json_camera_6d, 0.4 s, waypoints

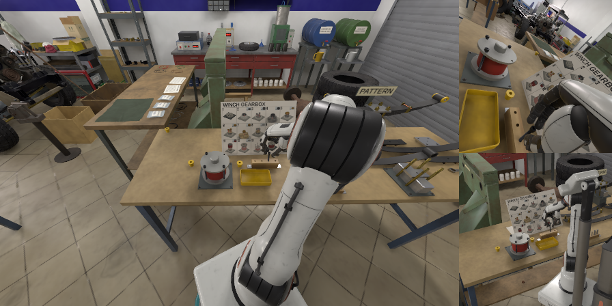R 206 -3 798, -8 68 73, -80 -48 36, 20, tips 22 46 177, 34 87 178, 9 88 178, -14 57 94, -31 55 85. Base. Camera 650, 0 -73 -69
{"arm": {"position": [0.206, -0.003, 0.798], "rotation": [-0.599, 0.550, -0.581, -0.796, -0.483, 0.364], "gripper": 0.020, "thumb": [0.022, 0.046, 0.177], "index": [0.034, 0.087, 0.178], "middle": [0.009, 0.088, 0.178], "ring": [-0.014, 0.057, 0.094], "little": [-0.031, 0.055, 0.085]}, "base": [0.000, 0.000, 0.000]}

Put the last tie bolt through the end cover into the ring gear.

{"arm": {"position": [0.206, -0.004, 0.798], "rotation": [-0.600, 0.552, -0.580, -0.796, -0.484, 0.363], "gripper": 0.010, "thumb": [0.022, 0.051, 0.177], "index": [0.034, 0.082, 0.178], "middle": [0.009, 0.082, 0.178], "ring": [-0.014, 0.057, 0.093], "little": [-0.030, 0.055, 0.085]}, "base": [0.000, 0.000, 0.000]}
